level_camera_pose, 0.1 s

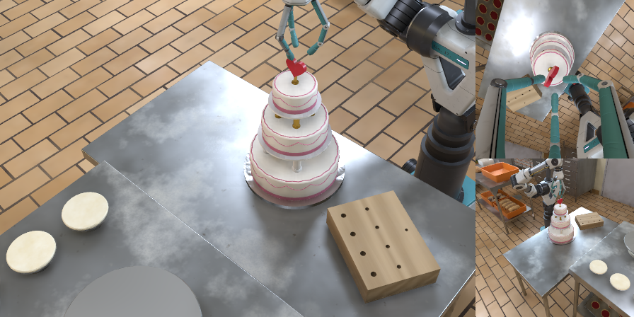R 94 870 1122, 3 100 1, 69 -3 72, 39, tips 0 -28 199, 21 13 199, -21 13 199. Base. Camera 1292, -4 74 67, 100 6 0
R524717531503600501569497572039t500500500i500500500m500500500 B500500500

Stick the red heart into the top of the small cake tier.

R531713537503600501569497572067t500485500i514508500m486508500
